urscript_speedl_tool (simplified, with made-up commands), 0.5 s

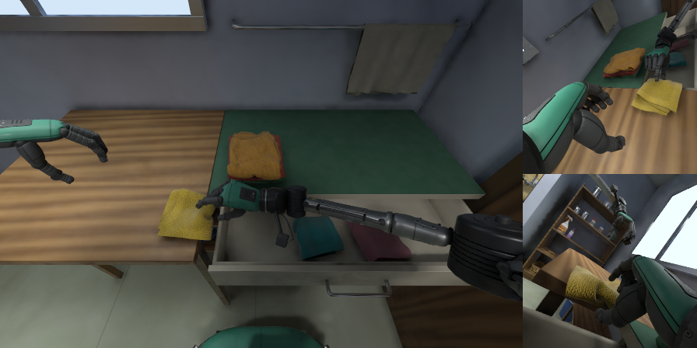R -131 475 285, -75 66 5, -66 -75 5, 36, tips 15 12 124, 15 82 126, 6 44 75, -10 40 66, -21 39 59. L -376 324 304, 26 97 0, -73 20 -65, 60, tips 15 -9 125, 21 -84 125, 4 -84 125, -13 -84 121, -28 -87 109. Base. Head 0 41. Camera 1286, 0 75 66, 100 0 0

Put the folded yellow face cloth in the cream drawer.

right: speedl(in_tool([-0.003, -0.020, 0.036, -0.29, -0.01, -0.01]), a=5)
right: rq_move(186)
right: set_thumb([0.000, 0.016, -0.001])
right: set_index([0.001, -0.016, -0.001])
right: set_middle([0.000, 0.000, -0.003])
right: set_ring([0.002, 0.000, -0.003])
right: set_little([-0.001, 0.000, 0.002])
left: speedl(in_tool([0.000, 0.000, 0.000, 0.00, 0.00, 0.00]), a=5)
left: rq_move(96)
left: set_thumb([0.000, 0.000, 0.000])
left: set_index([0.000, 0.000, 0.000])
left: set_middle([0.000, 0.000, 0.000])
left: set_ring([0.000, 0.000, 0.000])
left: set_little([0.000, 0.000, 0.000])
set_base([0.000, 0.000, 0.000])
set_head([0.00, 0.00])
